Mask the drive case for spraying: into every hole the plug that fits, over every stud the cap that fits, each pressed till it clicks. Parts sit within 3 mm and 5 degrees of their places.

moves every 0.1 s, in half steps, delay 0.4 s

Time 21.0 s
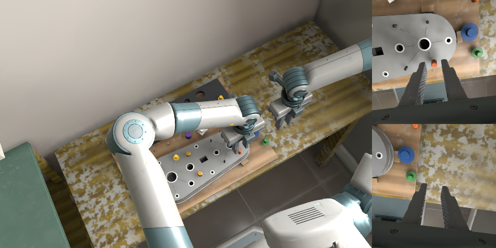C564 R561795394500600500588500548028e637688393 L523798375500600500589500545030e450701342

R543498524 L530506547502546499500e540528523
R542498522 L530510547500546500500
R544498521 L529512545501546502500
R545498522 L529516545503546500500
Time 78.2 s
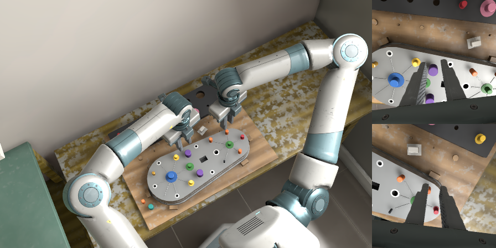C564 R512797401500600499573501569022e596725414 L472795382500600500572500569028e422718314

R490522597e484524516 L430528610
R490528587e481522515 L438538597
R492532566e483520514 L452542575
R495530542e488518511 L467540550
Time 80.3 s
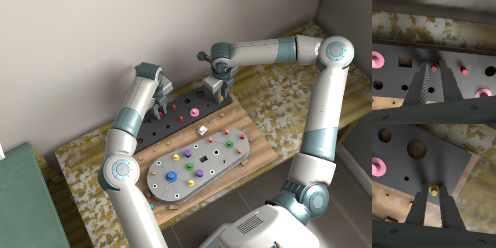C564 R509813432500600500573500569022e592736420 L451813417500600500572500569022e434743334

R500494500 L500494497
R500474500 L500476497
R499450496 L501454494
R498432477e501480492 L500440476
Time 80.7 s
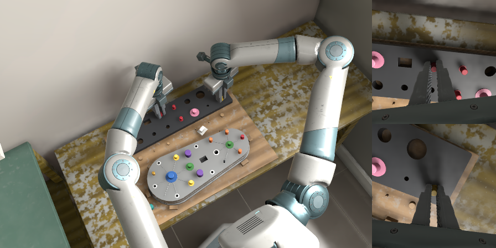C564 R509813432500600500573499569010e592735420 L451813417500600499572500569010e434743334

R494424453 L500438454
R492432422 L499450425
R488442399 L499460408
R488456382 L502470394e429446425
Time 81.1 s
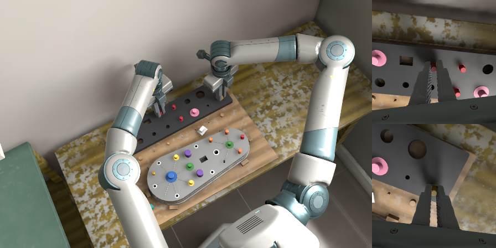C564 R508807432500600500573500569010e592733419 L451808417500600500572500569010e434740333

R488466374 L501474390
R489476372e476464487 L502480387
R487484370 L502484387499500498500
R486492368 L502488387
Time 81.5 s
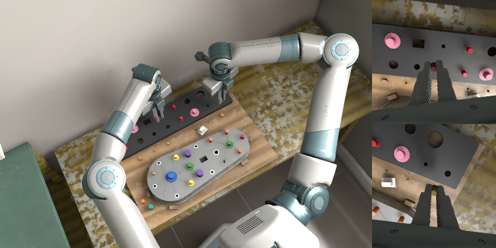C564 R507797418500600501573499569010e591727416 L451801404500600500572500569010e423731323

R486498368 L503490388
R488504377e451460485 L503494396
R489508393 L503496406
R492512418 L501498428
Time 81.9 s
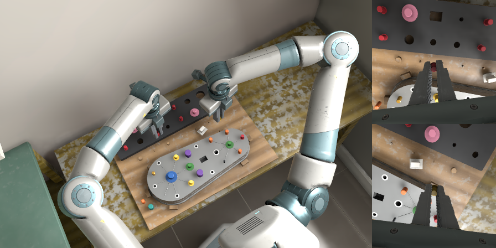C564 R505794397500600501573499569010e587719413 L451798386500600501573500569010e413723309

R494516443 L501498448e483488468
R496512466 L501498470
hold
R500500493498500501500
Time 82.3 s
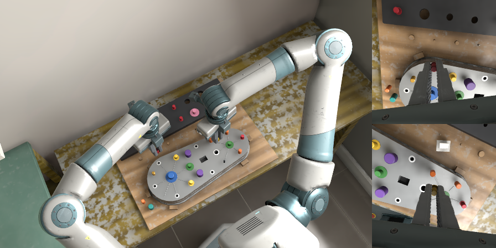C564 R503796379501600501573499569010e579712410 L451797370500600500572500569010e406720299

hold
hold
R499516498 L499516496
R499534498 L499534496
